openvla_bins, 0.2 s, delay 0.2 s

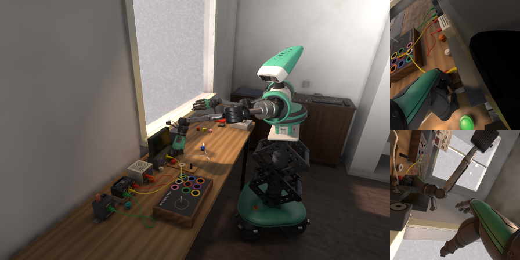R -9 -145 1464, -97 21 -12, 14 7 -99, 96, tips 15 -12 123, 21 106 124, 4 106 125, -13 107 122, -28 104 102. L -121 156 1377, -4 76 65, 30 -61 73, 0, tips 15 -39 105, 19 -56 108, 7 -44 69, -10 -40 60, -22 -40 55. Base. Camera 746, 0 -91 -41

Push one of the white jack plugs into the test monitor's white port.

128 128 128 128 128 128 255 128 128 128 128 128 128 128 128 128 128 128 128 128 128 128 136 116 118 128 128 128 19 127 127 128 128 129 128 128 128 129 128 128 129 127 128 130 128 128 128
